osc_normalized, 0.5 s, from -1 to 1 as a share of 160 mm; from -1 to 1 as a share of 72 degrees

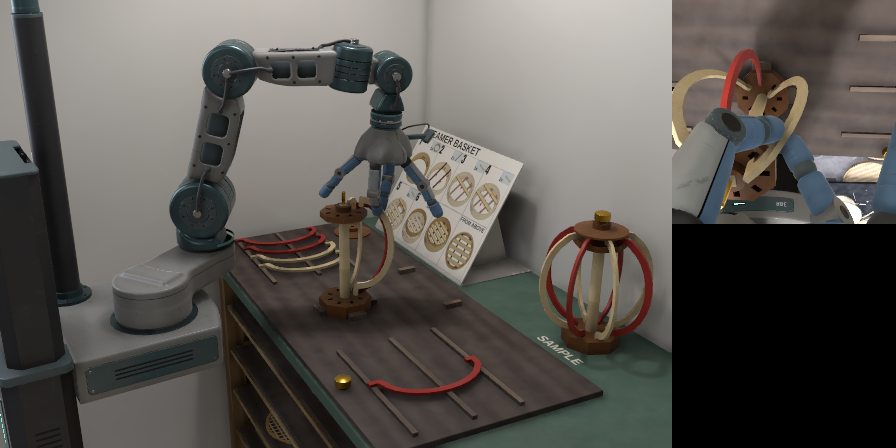R 504 -61 244, -5 6 -100, -76 -65 0, 3, tips 0 -13 158, 115 0 145, 0 9 158, -115 0 146. Base. Camera -287 -1317 753, 45 82 -35, 87 -49 -2

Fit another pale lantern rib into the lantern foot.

[0.005, -0.010, -0.013, -0.016, -0.010, -0.007, 1.00, 0.000, 0.000, 0.000, 0.000, 0.000, 0.000, 0.000, 0.000, 0.000, 0.000, 0.000, 0.000, 0.000, 0.000, 0.000]
